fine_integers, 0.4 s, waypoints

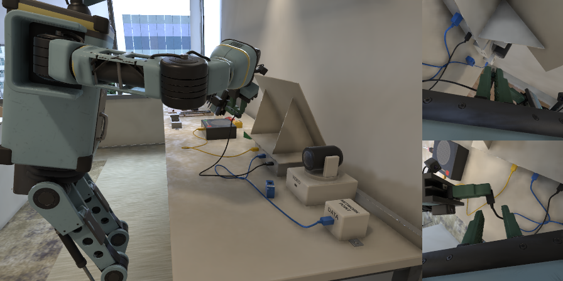R 546 -120 236, 11 56 -82, 53 -73 -43, 32. L 572 -68 200, 43 -81 -40, 30 -29 91, 8. Base. Camera 199 -992 417, 26 91 -31, 96 -28 -1
54586,-12028,23577,-24869,-6715,-3620,3190,57210,-6824,19990,18923,6056,2264,790,0,0,0

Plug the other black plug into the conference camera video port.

55662,-9156,20333,-24784,-6632,-3838,3190,57208,-6815,19974,18922,6061,2258,0,14,3,2
